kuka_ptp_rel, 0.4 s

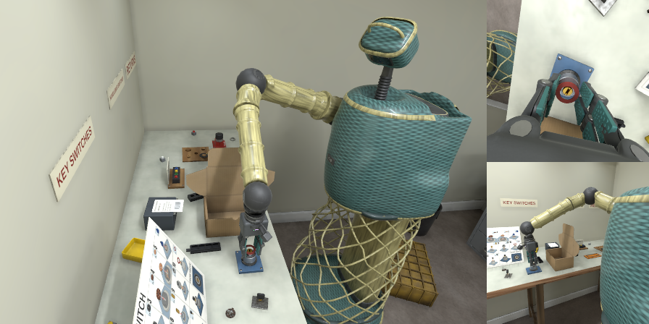R joints 113 -10 63 89 -65 -67 -7, 603 309 74, 1 -9 -100, 100 7 0, 38. Torso joints 639. Base. Camera 807 1048 850, -19 -85 -50, -98 18 5

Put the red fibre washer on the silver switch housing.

PTP_REL {A1 -0.19, A2 -2.20, A3 -0.62, A4 -2.18, A5 0.48, A6 -3.91, A7 -0.25}
GRIP(33.7)
